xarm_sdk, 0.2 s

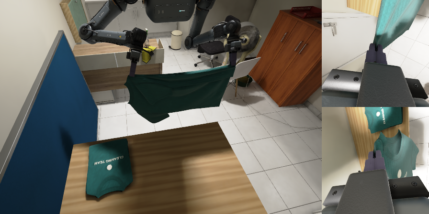R 405 -295 1308, 55 -31 -78, -82 -1 -57, 4. L 401 324 1308, 57 0 -82, -82 0 -57, 4. Base. Camera 1142 -273 1838, -65 13 -75, 18 98 1
right.set_servo_cartesian([404.6, -295.4, 1308.3, -143.7, -15.0, -100.0])
right.set_gripper_position(33)
left.set_servo_cartesian([401.3, 323.6, 1308.0, -144.9, -0.1, -89.8])
left.set_gripper_position(40)
base.move(0.0, 0.0, 0.0)

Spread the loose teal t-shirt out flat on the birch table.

right.set_servo_cartesian([404.6, -295.4, 1303.5, -143.7, -15.0, -100.1])
right.set_gripper_position(0)
left.set_servo_cartesian([401.3, 323.5, 1303.3, -144.9, -0.1, -89.8])
left.set_gripper_position(19)
